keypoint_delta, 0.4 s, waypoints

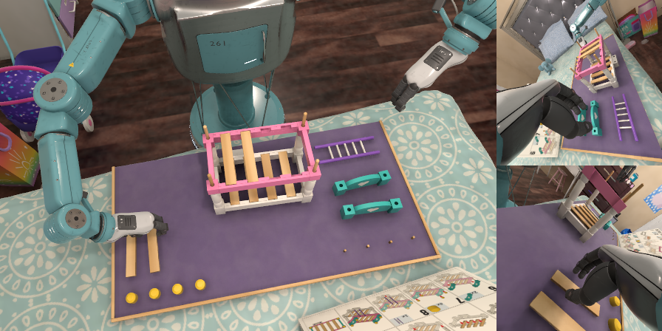R -283 827 229, 0 100 0, 98 0 21, 33, tips 15 23 125, 24 71 125, 7 71 125. L 334 612 469, 0 100 0, 76 0 65, 26, tips 16 -27 124, 24 -67 125, 6 -67 126. Base. Camera 876, -3 89 45, 100 3 0

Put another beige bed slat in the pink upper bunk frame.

R500522501513500503485500497t500508500i500494500m500493500 L500500500503500503497500497t500500500i500500500m500500500 B500499500
